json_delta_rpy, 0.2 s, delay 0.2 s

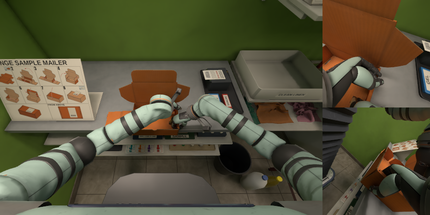R 385 -77 906, 0 4 -100, 4 100 4, 6, tips 13 32 103, 18 49 106, 3 51 105. L 459 -81 968, 16 -75 -64, -69 -55 47, 3, tips 13 -30 104, 17 -49 106, 4 -43 102. Base. Head 0 54. Camera 68 0 1526, 57 0 -82, 0 -100 0

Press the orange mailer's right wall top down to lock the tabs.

{"right": {"position": {"x": 0.2, "y": -0.5, "z": -0.1}, "grip": 0.00, "thumb": {"thumb_x": 1.5, "thumb_y": 7.5, "thumb_z": -3.5}, "index": {"index_x": -0.3, "index_y": -5.6, "index_z": -2.1}, "middle": {"middle_x": 0.5, "middle_y": -3.9, "middle_z": -1.3}}, "left": {"position": {"x": -1.9, "y": 3.6, "z": 16.4}, "rotation": {"roll": 0.1, "pitch": -0.7, "yaw": -2.4}, "grip": 0.23, "thumb": {"thumb_x": -0.1, "thumb_y": 4.8, "thumb_z": -0.1}, "index": {"index_x": 0.0, "index_y": -4.0, "index_z": -1.0}, "middle": {"middle_x": 0.0, "middle_y": -7.2, "middle_z": 0.0}}}
